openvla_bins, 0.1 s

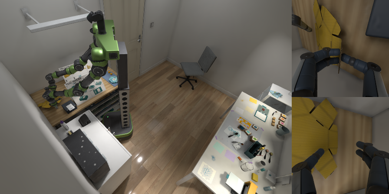R -1155 -45 1639, -61 56 56, -68 -74 1, 81, tips 0 -51 146, 12 48 147, -12 48 147. L -1046 92 1554, -46 25 85, 56 83 6, 0, tips 0 7 129, 12 -7 130, -12 -8 130. Base. Camera 2278, 10 -65 -76

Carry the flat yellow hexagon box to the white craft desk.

128 128 128 128 128 128 161 128 128 128 128 128 128 128 128 128 128 128 129 128 128 128 0 128 128 128 128 128 128 128 128 128 128 128 128
